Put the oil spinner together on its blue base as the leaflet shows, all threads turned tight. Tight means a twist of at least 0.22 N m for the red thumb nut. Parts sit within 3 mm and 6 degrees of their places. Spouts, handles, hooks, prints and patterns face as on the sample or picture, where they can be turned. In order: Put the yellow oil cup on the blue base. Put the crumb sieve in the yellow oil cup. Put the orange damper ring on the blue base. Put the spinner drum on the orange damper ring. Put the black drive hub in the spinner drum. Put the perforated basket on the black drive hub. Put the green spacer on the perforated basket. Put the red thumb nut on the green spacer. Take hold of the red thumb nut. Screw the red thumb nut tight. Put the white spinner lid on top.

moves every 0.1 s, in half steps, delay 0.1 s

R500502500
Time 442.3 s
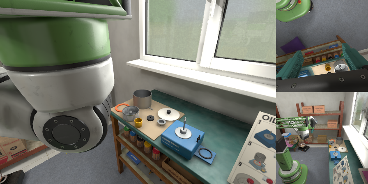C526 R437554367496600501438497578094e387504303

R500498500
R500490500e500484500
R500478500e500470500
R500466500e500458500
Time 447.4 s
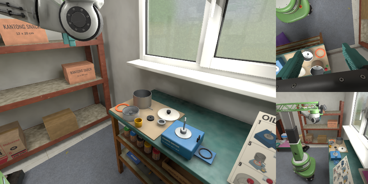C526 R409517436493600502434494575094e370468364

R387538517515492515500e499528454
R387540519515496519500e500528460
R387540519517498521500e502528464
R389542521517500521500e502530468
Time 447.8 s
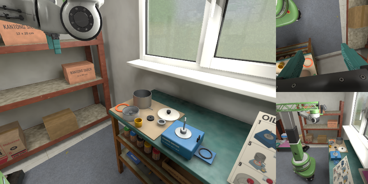C526 R385525439483598511431480570085e370475354

R393546522515502523500
R401558528513504523500
R424568531511508521500
R484570531509518515500
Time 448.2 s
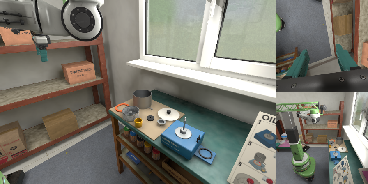C526 R362535443469592521436463567065e370484349

R548568531505528512500e495532516
R592558527501534510500e494516526
R607546520496536506500
R613538511494536504500
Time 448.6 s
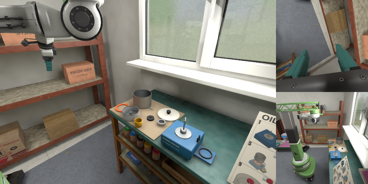C526 R368549450465588531453455576065e369491352

R615534509492538502500
R613532509492538502500
R609534508492538502500
R605534506494540502500
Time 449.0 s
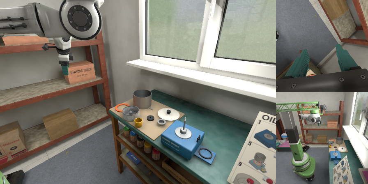C526 R392556452471589535477458588065e367494361

R600536504494540504500
R598538504496538504500
R596542504496538504500
R590544501496540504500
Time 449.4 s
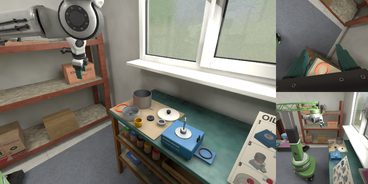C526 R414564453479590539505461592065e367498374

R588546499496540504500
R586546497496540504500
R584546497496538504500
R582546497496538504500
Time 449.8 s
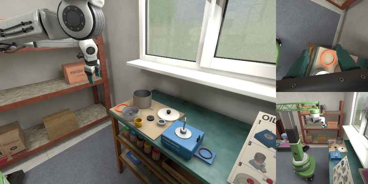C526 R433573453488590541533465588065e369504389

R582546495494540506500
R580544493492540506500
R578542491492538506500
R576540492494536508500
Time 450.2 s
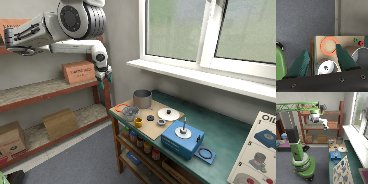C526 R450582453496592540558470575065e376510406

R576540492495538510500
R573536488493538510500
R573534486493538510500
R573532484495536510500
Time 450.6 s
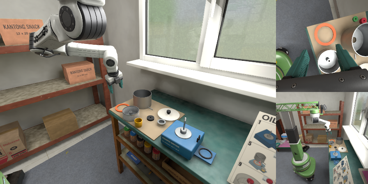C526 R467590451500593536579478557065e387515423

R571528480495536510500
R569524474497538510500
R568518468497538510500
R566510460499538510500
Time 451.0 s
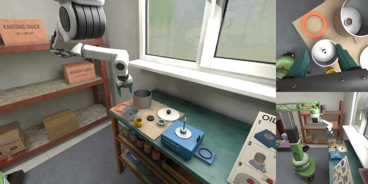C526 R482596446501595532593487534065e402518438

R561504450499538510500
R552494439501538510500
R544484429501538510500e576510538
R533480422502538508500e572512530
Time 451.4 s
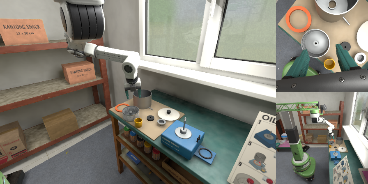C526 R495597436503595531600495506065e419521449

R523486418502536506500
R512510431502522504500
R505534452500508502500
R503528476500502500500
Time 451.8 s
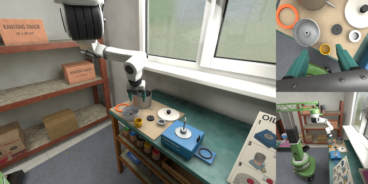C526 R500595420506595531598500482065e433525453

R502512492
hold
hold
hold
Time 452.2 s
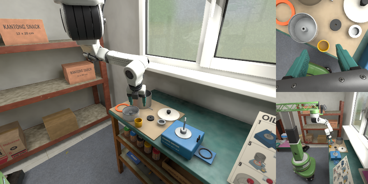C526 R501598417506595531598500482065e436528453

hold
hold
R500504500
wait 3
R498520502
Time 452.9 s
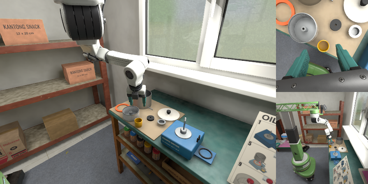C526 R501598417506595531598500482065e436529453

R498542502
R500564502
R500576504
R500582504e499532484
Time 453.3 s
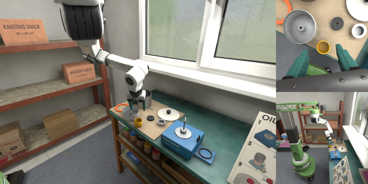C526 R501608417506595531598500482065e435531451

R500582504e499534482
R500578502e503530484
R500568502e505524488
R500550500e504518492
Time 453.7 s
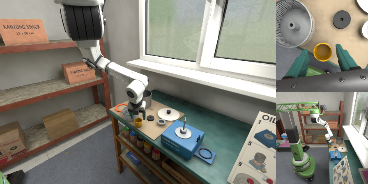C526 R501625418506595531598500482065e436538448

R500532500e502510494
R500516500
hold
hold
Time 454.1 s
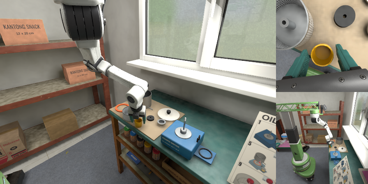C526 R501631418506595531598500482065e436541446

R500500500500500500495
hold
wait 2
R500502500500500500495
hold
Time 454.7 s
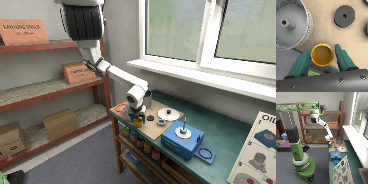C526 R501630418506595531598500482060e436541446

R500502500500500500495
hold
R500502500500500500495
hold
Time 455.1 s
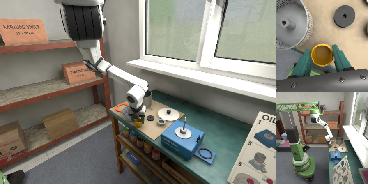C526 R501630418506595531598500482050e436541446

R500500500
R500490500
R500478498500500500495
R500464500
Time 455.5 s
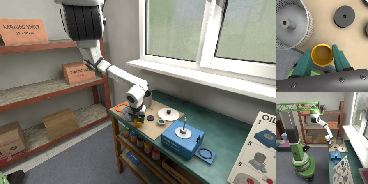C526 R501629418506595531598500482049e436541447

R500452500
R500452500
R500458500
R500476500e494490504
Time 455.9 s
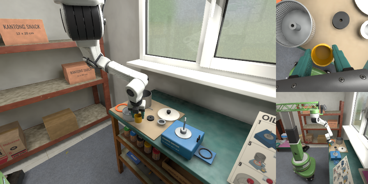C526 R501620418506595531598500482048e436536449

hold
hold
hold
hold
R504484500500502500500
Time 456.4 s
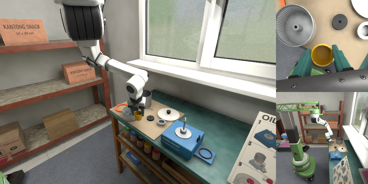C526 R501617418506595531598500482048e435535449

R514468499500506500500
R534466498500518500500
R552472497498528500500
R564482494498534498500
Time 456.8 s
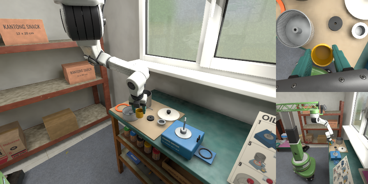C526 R504611418508595531597500476048e438533452

R568490494500538496500
R570490490500538496500e551482515
R569484484500538496500
R565478478500538496500
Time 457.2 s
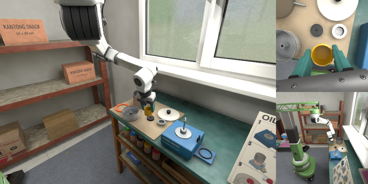C526 R518608417517595527587498451048e450528456

R565472474500540496500
R560466470502540498500
R558460468502538500500
R558456465502538500500
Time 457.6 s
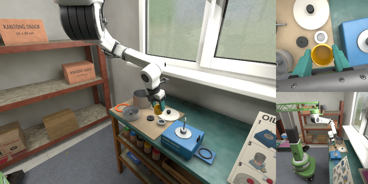C526 R532602412526594521569497428048e463523458

R558454463502538500500
R556452461502538500500
R554452459502538500500
R554454457502538500500
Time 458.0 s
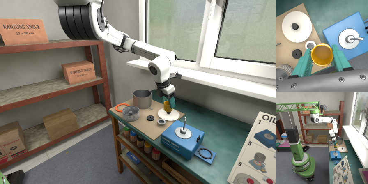C526 R544591404531594514546499411048e478514459

R553458455502538500500
R555466449502538500500
R553474445502540500500
R551484441502540500500
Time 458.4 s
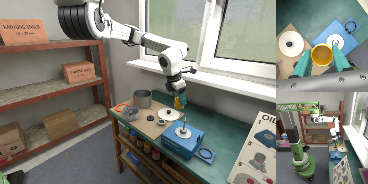C526 R556582394534594507519500402048e492506457

R548494439502538500500
R546510433500538502500
R544522431498538502500
R542536429498538502500
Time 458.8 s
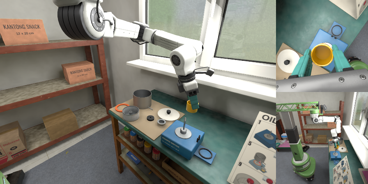C526 R567580381533594498490502400048e506504450

R540550432498536502500
R533564444498530500500
R522572459498522500500
R513564477498512500500
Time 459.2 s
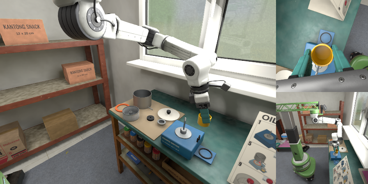C526 R575590367530595489465500406048e517510441

R506546492
R500524500
hold
R500502500
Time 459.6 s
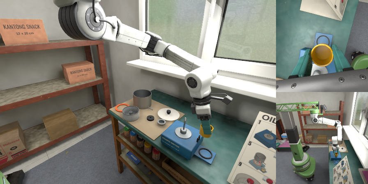C526 R577600364529595486460499408048e519517438

hold
R502504500
R508514496
R516526493502502500500
R519542491502504500500
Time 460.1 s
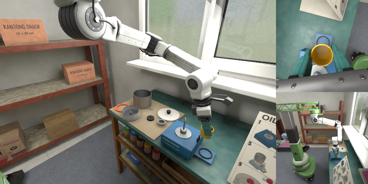C526 R578602363529595486460499408048e519518438

R520554493500504502500
R514562493500504502500
R508564498502504502500
R502566498502504500500
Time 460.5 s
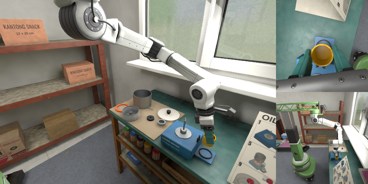C526 R581613362527595487457500410048e522524433

R502564500500504500500
R502552500
R500540500
R500526498
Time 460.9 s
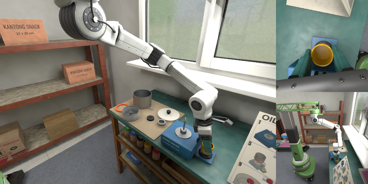C526 R582625362527595486455500411048e522531429

R500516500
R500512500
R500510500
hold
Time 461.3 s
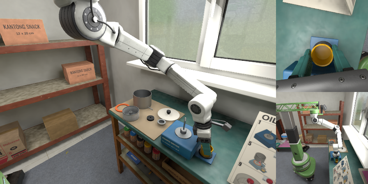C526 R582629362527595486455500411048e522533427

hold
R500504500500500500511
hold
hold
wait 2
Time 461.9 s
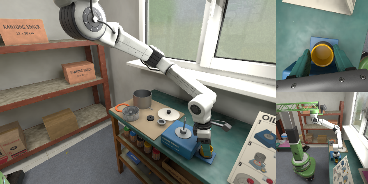C526 R582629362527595486455500411059e521534427

hold
R500484500
R500462502500498500500
R498436506500496500500
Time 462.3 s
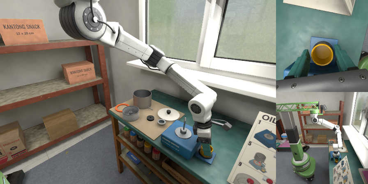C526 R582627362527595486455500411059e522533427

R493422516502492498500
R486416541502482494500
R480420563501472490509
R475428578501466490500
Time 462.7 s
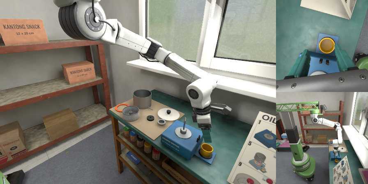C526 R580610368531594490464502407059e519524435

R473434582502464492500
R469442586502462494500
R463450586500462496500
R455462585500462496500
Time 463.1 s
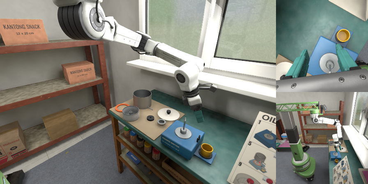C526 R573596386538592500491504401068e506516448

R447478581500462496500
R436502576498462498500
R430520572498462498500
R424536563500462496500
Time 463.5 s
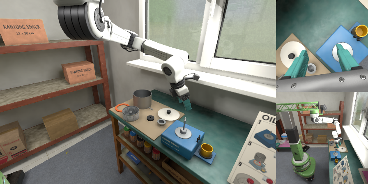C526 R561592403539591510519502402068e489514456

R419548555500462496500
R419554551500464496500
R423558547500466494500
R438566534502474494500
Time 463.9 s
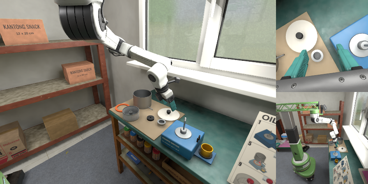C526 R544602415538590520545501411068e469521459

R457572523502484496500
R479562513
R492544504
R498524500
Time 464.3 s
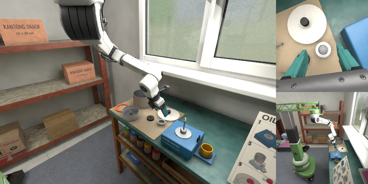C526 R536615419539589525554500416068e457529456

hold
R500502500
hold
R502504500
R504514502
R506530504e502516494
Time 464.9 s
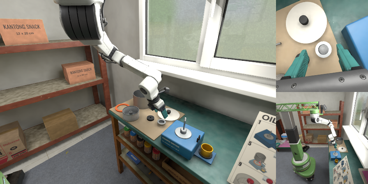C526 R536617419538589525554500416068e458530455

R510546507e503524490
R510556507
R508556506
R504548502
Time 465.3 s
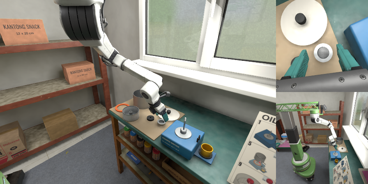C526 R538626420538589525554500416068e459535453

R500534500
R500524500
hold
hold
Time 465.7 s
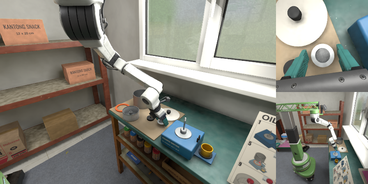C526 R539633420538589525554500416068e460539451

hold
R498502500500500500495
hold
R500502500
hold
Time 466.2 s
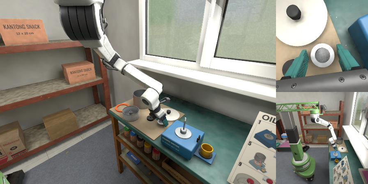C526 R538634420538589524554500416068e460539451

R500502500500500500495
R500502500
R500502500500500500495
hold
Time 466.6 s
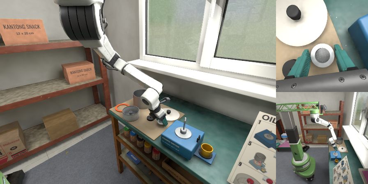C526 R539634420538589524554500416058e460539451

R500502500500500500495
hold
hold
hold
R500496500
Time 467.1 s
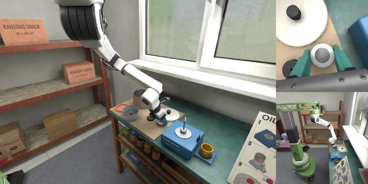C526 R539634420538589524554500416053e460539451

R500484500
R500470500
R500458498
R500450500e491474513
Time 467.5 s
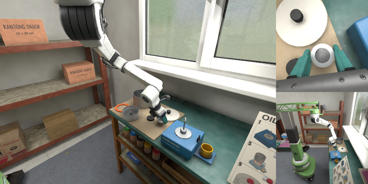C526 R539629420538589524554500416053e460537452

R500452500
R500466500
hold
hold
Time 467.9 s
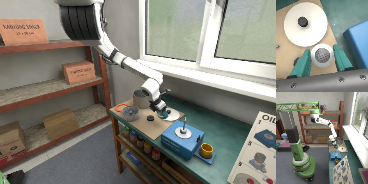C526 R539620420538589524554500416053e459532455

hold
hold
R502484498
R506464494500504500500
R519444485500512500500
